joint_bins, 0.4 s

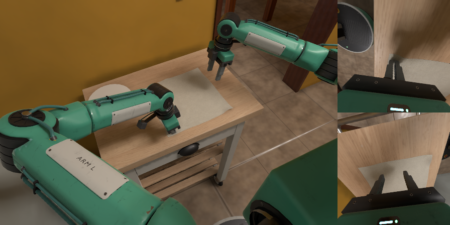R joints 61 24 -57 78 67 -96 -46, 685 -130 968, 0 17 -99, -100 0 0, 55. L joints 91 35 -117 103 87 -55 -22, 549 127 895, 1 -17 -99, 100 1 1, 6. Torso joints 711. Camera 92 293 1620, 58 -20 -79, -40 -91 -6

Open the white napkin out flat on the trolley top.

128 128 128 128 128 128 128 127 132 130 130 131 130 124 128 18 128
